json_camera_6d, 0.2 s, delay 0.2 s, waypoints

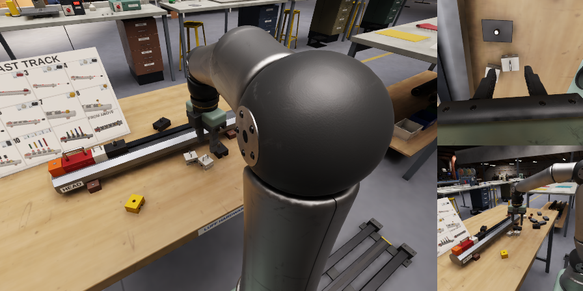R -33 -7 611, 0 76 65, 66 49 -57, 47. Base. Head -30 41. Camera 1331, 0 -76 -66
{"arm": {"position": [-0.033, -0.007, 0.611], "rotation": [0.752, -0.431, 0.499, 0.659, 0.493, -0.568], "gripper": 0.047}, "base": [0.000, 0.000, 0.000], "head": [-0.518, 0.714]}

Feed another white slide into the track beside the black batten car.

{"arm": {"position": [-0.033, 0.004, 0.620], "rotation": [0.753, -0.429, 0.499, 0.658, 0.493, -0.569], "gripper": 0.047}, "base": [0.000, 0.000, 0.000], "head": [-0.518, 0.714]}
